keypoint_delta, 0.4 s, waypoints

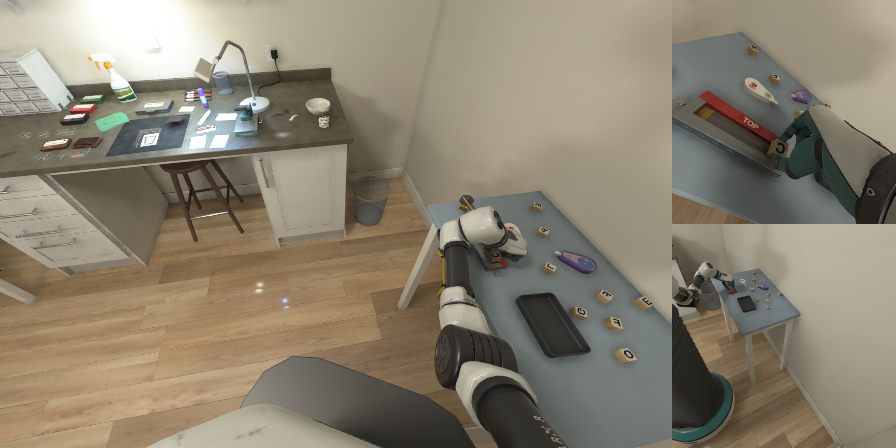R 461 636 417, 15 99 2, 97 -15 16, 12, tips 15 27 124, 15 63 126, 6 45 63, -10 43 56, -22 42 51. Base. Head 18 50. Camera 1519, 0 77 64, 100 0 0

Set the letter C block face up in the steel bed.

R505504500499498501476503498t501509498i501492497m500500500r500500500l501499501 B500500500
